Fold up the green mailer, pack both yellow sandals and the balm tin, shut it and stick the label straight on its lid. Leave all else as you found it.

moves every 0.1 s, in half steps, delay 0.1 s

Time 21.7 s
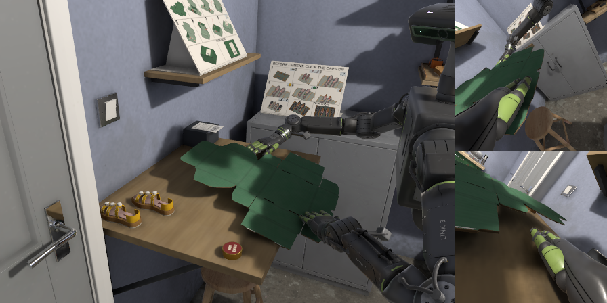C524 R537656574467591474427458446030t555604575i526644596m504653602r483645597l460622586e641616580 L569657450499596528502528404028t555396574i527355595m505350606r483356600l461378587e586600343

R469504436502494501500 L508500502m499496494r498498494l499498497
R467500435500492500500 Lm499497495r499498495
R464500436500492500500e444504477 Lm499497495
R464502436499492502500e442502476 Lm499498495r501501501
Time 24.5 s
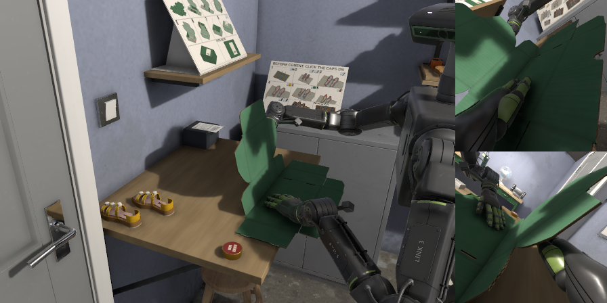C524 R530635541481591462456458421028t554605574i527644597m504653602r483645597l460622586e623611577 L548656471490595528530530409029t555396574i527357597m506345601r483355597l460377586e584631365

R540506480t504498500l499502497 Lm497507508r498497494
R570512466501498503500t503499501l499502498 Lr499496493l500499498
R583520460501496503500 Li498503504r499496493l501500500
R581528460500496500500 Lm497507507r500498497l500501501
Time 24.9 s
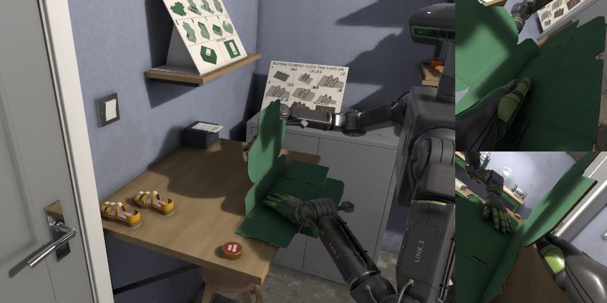C524 R537636537481591462456458421029t554605573i526644597m504653602r483645597l460622587e630613579 L548656471490595529530530409030t555396574i528357597m506345601r481353596l460376584e584631365

R568534466t506497501l500501498e540510503 Lm497506507r501500499l500501501
R552532476l500500499e528508501 Li499503503m497507507r501500500
R529520487499498502500t506497501l500499501e507508497 Li499502503m496508508
R503504502 Lm496509509r501500500
